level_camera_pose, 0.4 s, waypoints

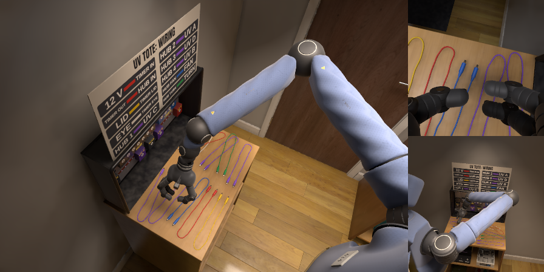R -50 1023 455, -20 93 -31, -93 -8 35, 19, tips 0 -22 159, 15 20 160, -15 20 160. Base. Camera 1132, 5 79 61, 100 -7 0
R488756364480593469407492535019t500500500i500500500m500500500 B500500500

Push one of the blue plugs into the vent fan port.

R485772356478593470407489534019
